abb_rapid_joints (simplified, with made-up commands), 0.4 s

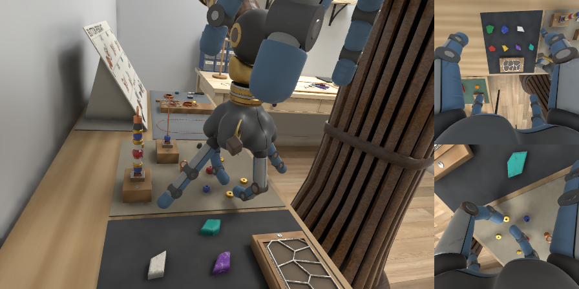R joints 12 89 -111 90 -92 69 -10, 645 76 18, 0 0 -100, 0 -100 0, 24, tips 0 -21 163, 143 0 160, 0 22 163, -143 0 160. L joints -40 93 80 95 -87 -98 58, 753 279 292, 11 -4 -99, 38 -92 8, 195, tips 0 110 179, 110 0 179, 0 -110 179, -110 0 179. Torso joints 351. Camera 952 411 319, -55 -72 -42, -82 56 12
T_ROB_R: MoveAbsJ [11.8,88.6,-110.7,90.4,-92.0,69.4,-10.5], v10, fine, tool0;
T_ROB_R: g_MoveTo 23.7;
T_ROB_R: Set_thumb [0.0,-21.4,162.9];
T_ROB_R: Set_index [142.8,-0.1,160.4];
T_ROB_R: Set_middle [0.1,21.9,162.9];
T_ROB_R: Set_ring [-143.5,0.0,159.9];
T_ROB_L: MoveAbsJ [-40.4,92.6,80.0,94.8,-86.5,-98.0,58.5], v10, fine, tool0;
T_ROB_L: g_MoveTo 195.4;
T_ROB_L: Set_thumb [0.0,109.7,178.9];
T_ROB_L: Set_index [109.8,0.0,178.8];
T_ROB_L: Set_middle [0.0,-109.8,178.8];
T_ROB_L: Set_ring [-109.8,0.0,178.8];
Set_torso [351.4];

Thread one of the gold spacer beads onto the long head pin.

T_ROB_R: MoveAbsJ [11.3,87.4,-111.6,89.3,-93.0,68.4,-10.6], v50, fine, tool0;
T_ROB_R: g_MoveTo 24.0;
T_ROB_R: Set_thumb [0.0,-21.6,162.9];
T_ROB_R: Set_index [146.3,0.0,157.0];
T_ROB_R: Set_middle [0.1,21.5,162.6];
T_ROB_R: Set_ring [-147.0,0.0,156.5];
